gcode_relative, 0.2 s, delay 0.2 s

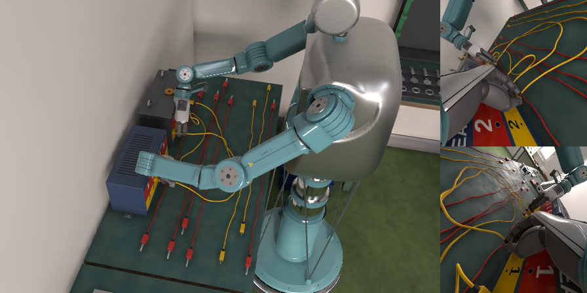R 522 -71 826, 10 2 -100, -11 99 0, 4, tips 16 37 124, 25 55 125, 7 58 126. L 521 170 826, 10 -1 -99, 16 99 0, 5, tips 15 -38 123, 21 -58 125, 5 -58 125. Base. Camera 182 1093 2048, 11 -67 -73, -98 -19 3

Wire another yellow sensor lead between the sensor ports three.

T1 G91 G1 X0.0 Y0.0 Z0.0 A0.0 B0.0 C0.0 S0.0
T2 G91 G1 X0.0 Y0.0 Z0.0 A0.0 B0.0 C0.0 S0.0
T2 M100 (thumb) -0.1 -1.2 -0.5
T2 M100 (middle) -0.7 1.9 -0.6
